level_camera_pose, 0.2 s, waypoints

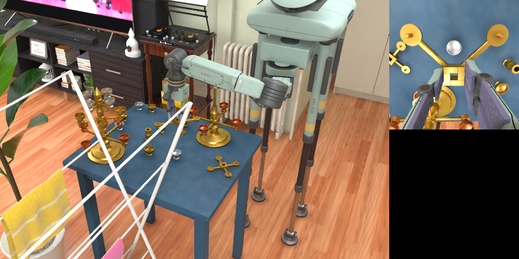R -69 850 1351, -1 100 0, -88 0 48, 30. Base. Camera 1044, 0 56 83, 100 0 0
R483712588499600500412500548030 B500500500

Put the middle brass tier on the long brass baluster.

R493702597500600500412500548000
